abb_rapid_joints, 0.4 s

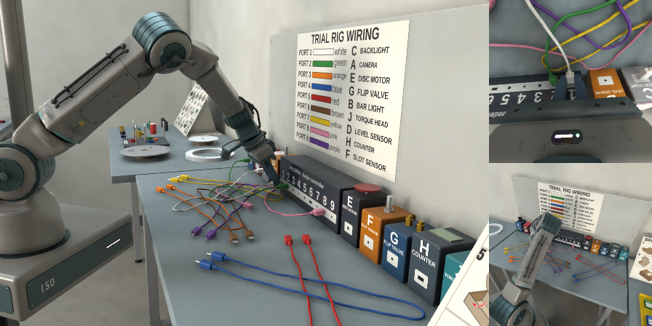R joints -26 46 45 95 -73 39 71, 448 520 898, 39 30 -87, -61 79 0, 15. Torso joints 474. Base. Camera 768 -618 1237, -33 91 -24, 94 34 0
MoveAbsJ [-25.6,46.3,45.3,95.4,-73.2,39.5,71.2], vmax, fine, tool0;
g_MoveTo 14.7;
Set_torso [474.1];
Set_base [0.0,0.0,0.0];

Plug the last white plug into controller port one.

MoveAbsJ [-26.1,48.3,45.2,91.9,-73.0,39.6,68.9], vmax, fine, tool0;
g_MoveTo 0.0;
